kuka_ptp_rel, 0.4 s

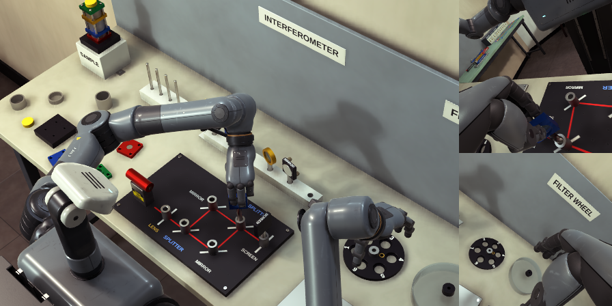R joints 19 88 23 121 88 -96 35, 479 -372 1179, 0 0 -100, 100 0 0, 96, tips 17 -13 122, 29 106 123, 6 107 125, -18 107 121. L joints 71 46 -48 97 122 -94 -65, 485 32 995, -3 -1 -100, 70 72 -3, 6, tips 16 -35 123, 24 -57 125, 6 -57 124, -13 -42 57. Torso joints 590. Base. Camera -306 -864 2424, 45 52 -73, 70 -71 -8

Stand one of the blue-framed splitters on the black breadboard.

R: PTP_REL {A1 -0.01, A2 -0.01, A3 0.05, A4 0.03, A5 0.01, A6 -0.03, A7 0.02}
L: PTP_REL {A1 -1.00, A2 -0.09, A3 -0.38, A4 0.35, A5 -0.85, A6 0.58, A7 -0.55}
L: GRIP(0.0)
